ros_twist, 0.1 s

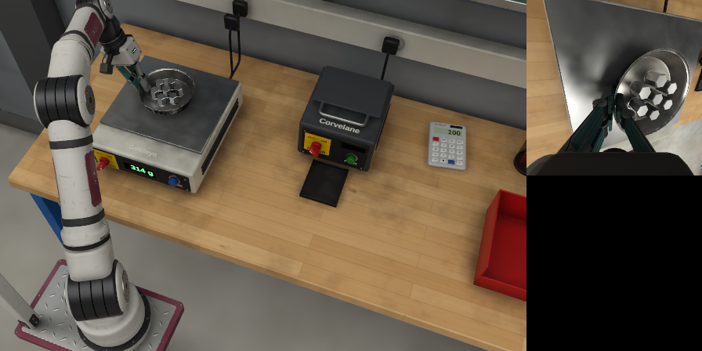R 860 176 140, 1 -34 -94, 0 -94 34, 3. Camera -19 -493 1292, 52 20 -83, 35 -94 0

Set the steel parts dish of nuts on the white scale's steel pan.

twist: {linear: {x: 0.000, y: 0.000, z: 0.000}, angular: {x: 0.00, y: 0.00, z: 0.00}}
gripper: {position: 0.000}
